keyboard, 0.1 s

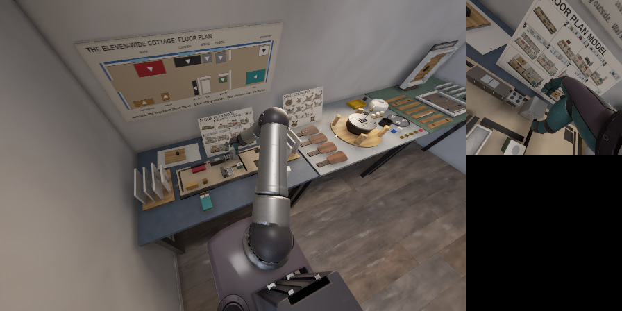R 9 829 714, 0 100 -2, -38 1 92, 70, tips 15 4 125, 24 89 126, 7 89 126, -10 40 66, -21 39 60. Base. Camera 944, 0 78 62, 100 0 0

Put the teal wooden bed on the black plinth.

> a10 f1 s19 q5
